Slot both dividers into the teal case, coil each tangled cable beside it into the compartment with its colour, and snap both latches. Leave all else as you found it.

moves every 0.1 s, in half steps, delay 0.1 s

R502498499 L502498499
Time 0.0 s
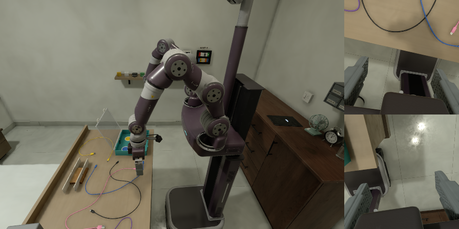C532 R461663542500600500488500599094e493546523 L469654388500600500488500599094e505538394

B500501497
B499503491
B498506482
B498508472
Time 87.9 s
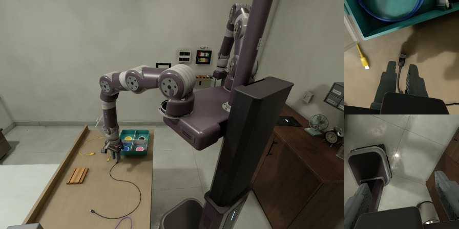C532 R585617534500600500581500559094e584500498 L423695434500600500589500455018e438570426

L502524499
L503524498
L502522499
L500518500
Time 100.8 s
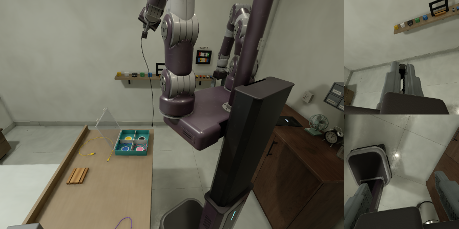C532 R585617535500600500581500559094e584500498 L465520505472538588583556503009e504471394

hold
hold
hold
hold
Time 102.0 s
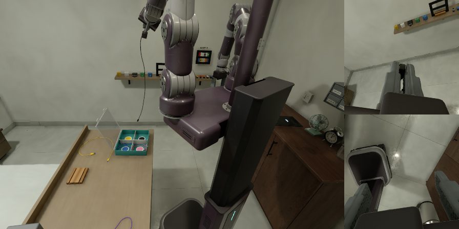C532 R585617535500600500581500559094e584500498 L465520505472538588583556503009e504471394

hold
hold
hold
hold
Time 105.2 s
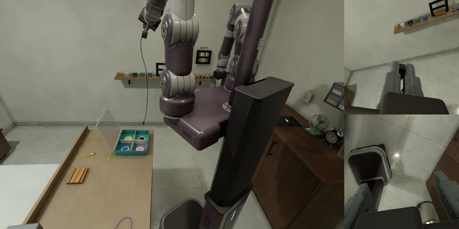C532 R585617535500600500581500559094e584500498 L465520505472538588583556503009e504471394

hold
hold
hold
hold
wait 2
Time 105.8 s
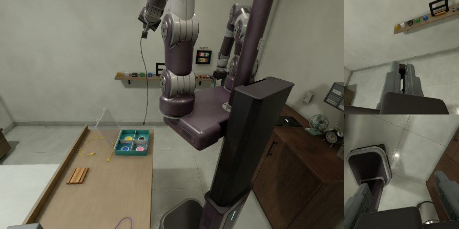C532 R585617535500600500581500559094e584500498 L465520505472538588583556503009e504471394

L508516502496502498500
L517534509494504497500
L519540512491506496500
L517544509490506494500
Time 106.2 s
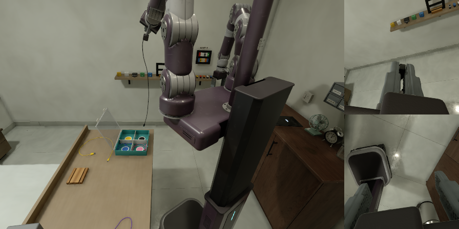C532 R585617535500600500581500559094e584500498 L467525507474541587584554500009e503471397

L511552503488502495500
L508560493486502496500
L518564471483506498500
L532564447480510502500
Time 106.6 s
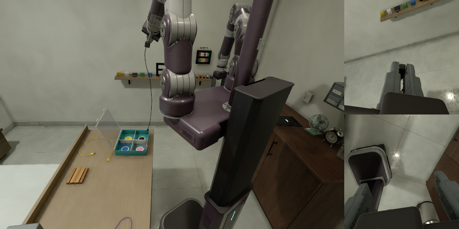C532 R585617535500600500581500559094e584500498 L470537508478550583586551492009e502472403

L542560429480512505500
L546552420481514507500
L544550416482514506500
L538550418481514507500
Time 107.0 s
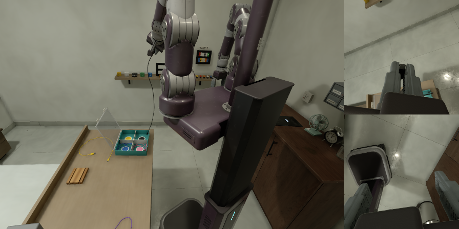C532 R585617534500600500581500559094e584500498 L480551491484562577582552475009e505472395

L527558419480516509500
L512566426477516511500
L482572441473514513500e494506513
L455574462471512517500
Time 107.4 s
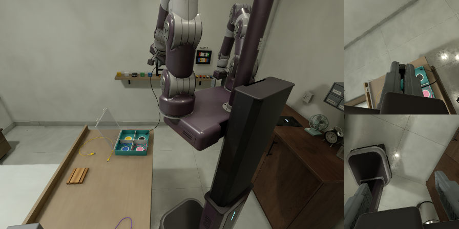C532 R585617534500600500581500559094e584500498 L483563477486572568574553459009e506471391

L436570486473514521500
L428564507477518520500
L429554530482520517500
L433546548487520517500
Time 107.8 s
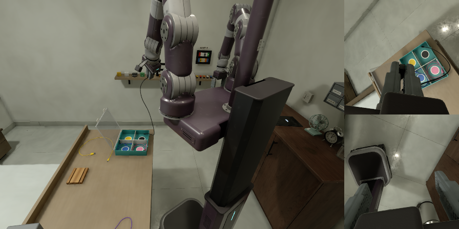C532 R585617535500600500581500559094e584500498 L470579475484582555561552440009e499475405

L435542559491522519500
L438538564493524520500
L442538567496526521500
L445538569498530520500
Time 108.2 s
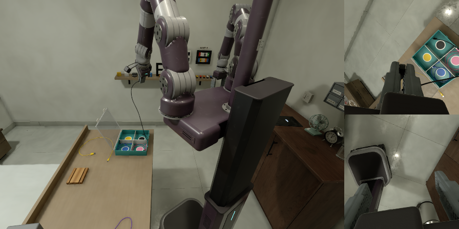C532 R585617535500600500581500559094e584500498 L456590488483584551542553426009e487483422

L448542570497536523500
L453548567496540528500
L462558566493550532500
L475564561490560534500
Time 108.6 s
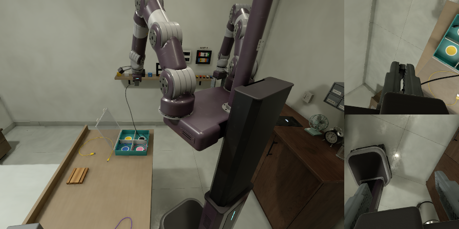C532 R585617535500600500581500559094e584500498 L445603505483584552503553415009e476499439

L496572549487570538500
L517580534484580537500
L539580515482584536500
L552576502481586534500
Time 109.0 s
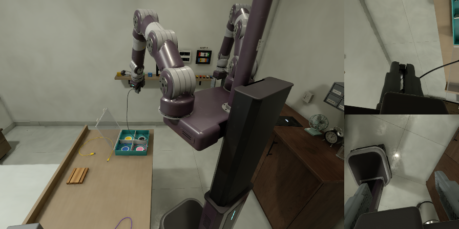C532 R585617535500600500581500559094e584500498 L449621512490587548442534426009e474514450

L558574489481588532500
L561572481480590530500
L557566478483592531500
L550560475487594529500
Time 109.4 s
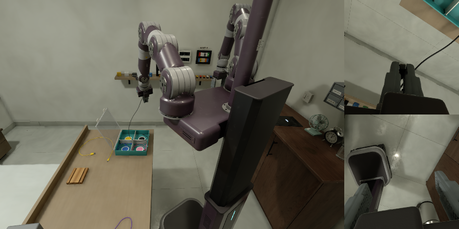C532 R585617535500600500581500559094e584500498 L460636511497592539405510470009e476522455

L548552475487598529500
L543544475488598528500
L541540471490600527500
L538536466491602524500
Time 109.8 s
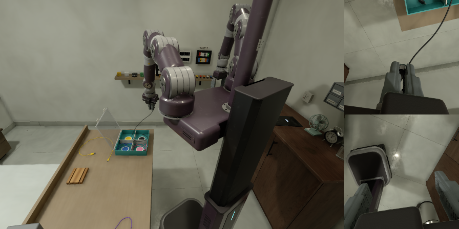C532 R585617535500600500581500559094e584500498 L470647506502596529411489544009e480529459

L539532459489602520500
L539530452488600519500
L538528438487598517500
L534528427486598513500
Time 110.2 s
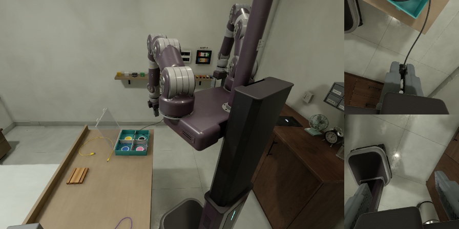C532 R585617535500600500581500559094e584500498 L479655498505598517470485594009e484534461

L528526417483598507500
L518524411482594506500
L509520421485576502500
L502514441488554500500
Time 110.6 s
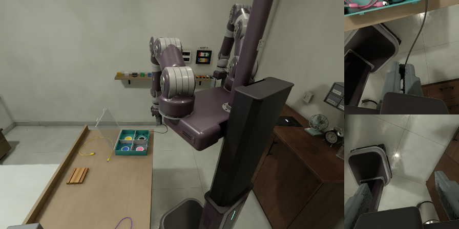C532 R585617535500600500581500559094e584500498 L485661480506600501541496591009e486536462

L500506465493528500500
hold
hold
hold
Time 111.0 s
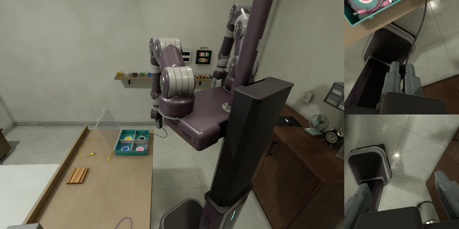C532 R585617535500600500581500559094e584500498 L485662475506600496556500583009e486537462

hold
hold
hold
hold
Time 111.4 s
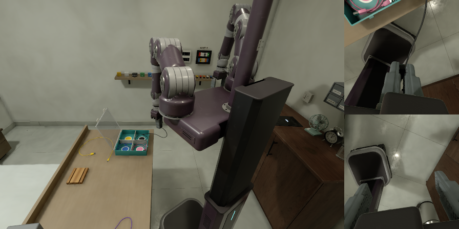C532 R585617535500600500581500559094e584500498 L485662475506600496556500583009e486537462

hold
L498506473497530499500
L497512451494562497500
L491514452495582496500
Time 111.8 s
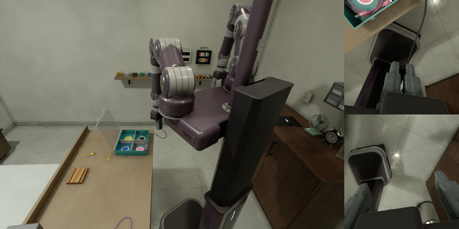C532 R585617535500600500581500559094e584500498 L485663471506600493569501572009e486537462

L488514463495596496500
L490514483498604497500
L494514501502602496500
L502514515504602495500
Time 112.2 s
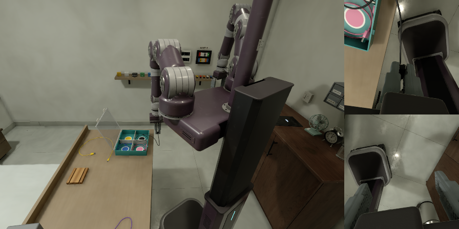C532 R585617535500600500581500559094e584500498 L483667465502599488600499507009e485541461

L505516520502602496500
L487522510501596497500
L464526498501588497500
L438532485500574496500
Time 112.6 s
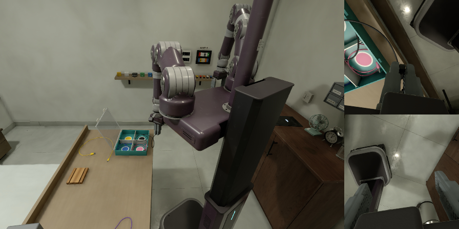C532 R585617535500600500581500559094e584500498 L480672468496599490571496430009e485547462

L421536479499562498500
L413536490501562502500
L413536509502570503500
L421536532504580507500
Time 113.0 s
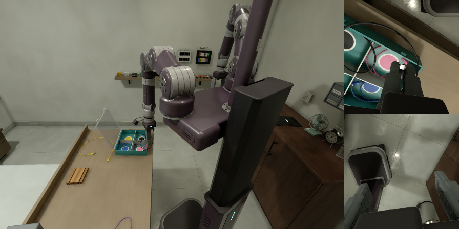C532 R584617535500600500580500559094e584500498 L464680466493599492535495406009e475553459

L432536554507590512500
L445532565506596515500
L462528566505598516500
L485524569503598517500
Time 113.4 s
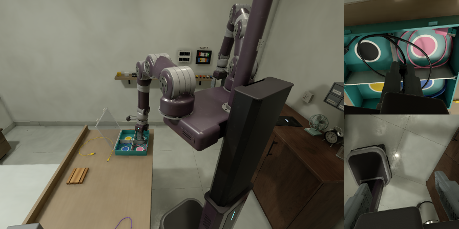C532 R585617535500600500581500559094e584500498 L451688477484599503466497406009e470563457

L505522571501600518500
L518520563497600518500
L526520549493602520500
L522518534491600519500
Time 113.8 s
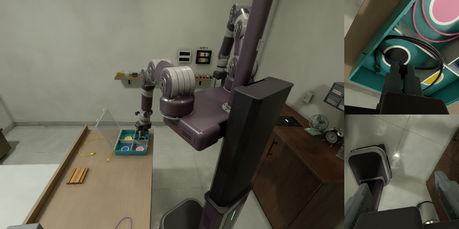C532 R585617535500600500581500559094e584500498 L452693491478596515411486456009e475572458

L515518517486598520500
L506514494482600520500
L501510474479600519500
L499506466476600519500
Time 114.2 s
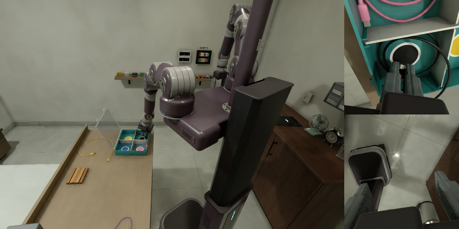C532 R585617535500600500581500559094e584500498 L455697492478595521414471542009e478577457

L501504469476598519500
L503502477478598518500
L504502491481600518500
L505502497483600519500
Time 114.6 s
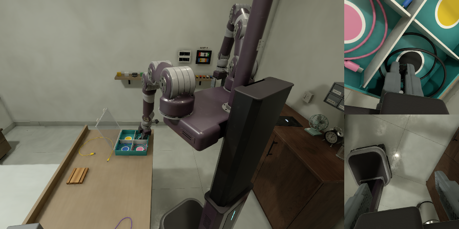C532 R585617535500600500581500559094e584500498 L455698488479596520472474593009e476577457

L502500499485598518500
L484500500489586518500
L469502499495560515500
L467500499502504503500
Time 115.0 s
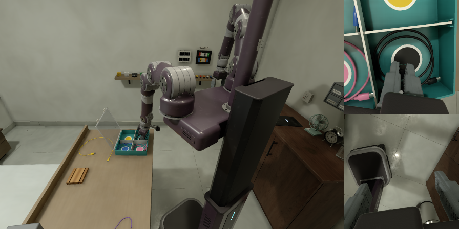C532 R585617535500600500581500559094e584500498 L453699488481595524532483593009e474577456

L474498499509450492500
L487498498514430487500
L498498497514432487500
L501498497509460492500
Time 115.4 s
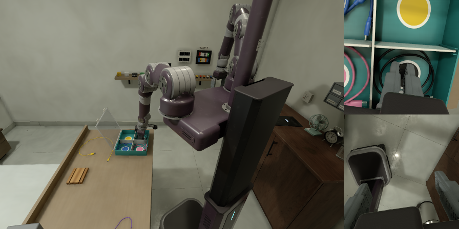C532 R585617535500600500581500559094e584500498 L448699489478595524498475597009e472579454

L501498497502488496500
hold
L500500496500500500500
hold
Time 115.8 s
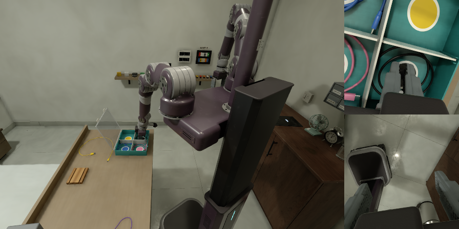C532 R585617535500600500581500559094e584500498 L448699489478595523486473595009e472579454

hold
L501496497500500500510
L501496497500500500509
hold
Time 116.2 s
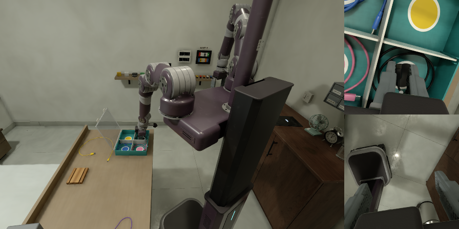C532 R585617535500600500581500559094e584500498 L449699489478595523486473595019e473579454

hold
L500496496
L500476496499500498500
L501456497
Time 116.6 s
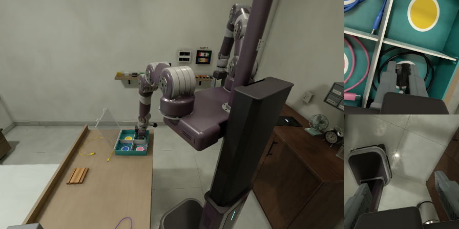C532 R585617535500600500581500559094e584500498 L449697488478595523486474596018e472577455

L500444496499494498500
L497442490500482496500
L491454480503450489500
L486468471509416483500
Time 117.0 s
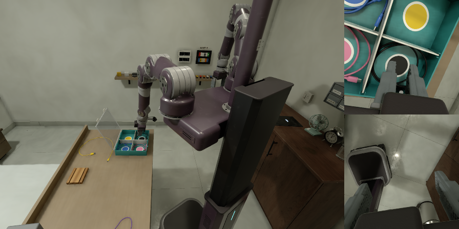C532 R585617535500600500581500559094e584500498 L448687488478595521475474593018e471567456

L484476465513400483500
L484480465514398485500
L483482466515396486500
L484482465514396487500
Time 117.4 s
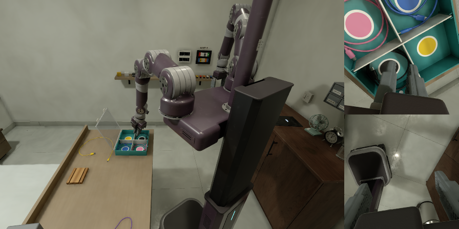C532 R585617535500600500581500559094e584500498 L444682481477596514416473547018e469560455

L484482465515398489500
L483484466516398491500
L483484466514398492500
L484482465514396492500
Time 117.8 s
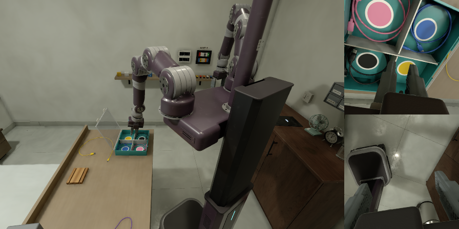C532 R585617535500600500581500559094e584500498 L441678474477597507407480470018e466557453

L485482467515398494500
L485484467516398495500
L485486467514398496500
L485486467514396496500
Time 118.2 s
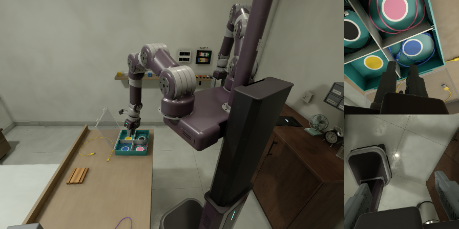C532 R585617535500600500581500559094e584500498 L437675468478598501456492410018e463553450

L485488467514398496500
L485490470513398499500
L485494470513398499500
L485494467513396499500
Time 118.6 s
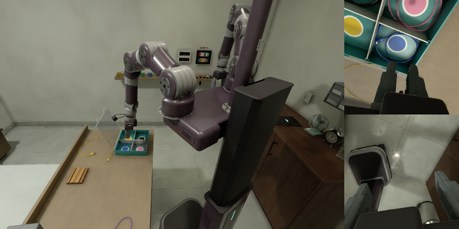C532 R585617535500600500581500559094e584500498 L434673461481598496533503406018e460550447

L485496467512398500500
L485498470512398500500
L486500469512398500500
L486502469510398501500
